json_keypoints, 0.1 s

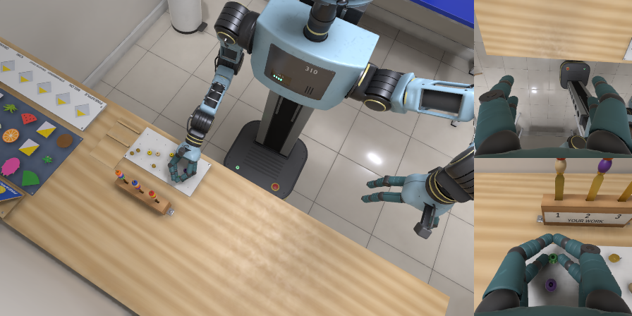R 485 -222 36, 84 0 -54, 0 -100 0, 0, tips 19 -6 131, 19 7 131, -19 15 131, -19 -14 132. L 404 342 455, 0 0 -100, 0 -100 0, 112, tips 19 66 131, 19 -66 131, -19 -66 131, -19 66 131. Base. Camera 716 68 1078, -36 -12 -93, -47 88 6
{"right": {"points": [384.0, -222.2, 101.1, 484.8, -211.6, 36.0, 484.9, -231.6, 36.0], "thumb": [18.6, -6.2, 130.8], "index": [18.6, 6.8, 130.8], "middle": [-18.6, 14.6, 131.5], "ring": [-18.6, -14.3, 131.8]}, "left": {"points": [404.7, 342.2, 575.4, 404.6, 276.2, 455.5, 404.3, 407.9, 455.3], "thumb": [18.6, 66.1, 131.0], "index": [18.6, -66.1, 131.0], "middle": [-18.6, -66.1, 131.0], "ring": [-18.6, 66.1, 131.0]}, "base": [0.0, 0.0, 0.000]}

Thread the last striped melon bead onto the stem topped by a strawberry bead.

{"right": {"points": [392.4, -223.0, 142.8, 493.2, -213.3, 77.6, 493.2, -233.3, 77.6], "thumb": [18.6, -4.2, 129.9], "index": [18.6, 3.5, 129.4], "middle": [-18.6, 7.7, 129.3], "ring": [-18.6, -7.1, 129.5]}, "left": {"points": [404.4, 342.4, 575.4, 404.3, 276.3, 455.6, 404.1, 408.0, 455.3]}, "base": [-0.1, 0.0, 0.000]}
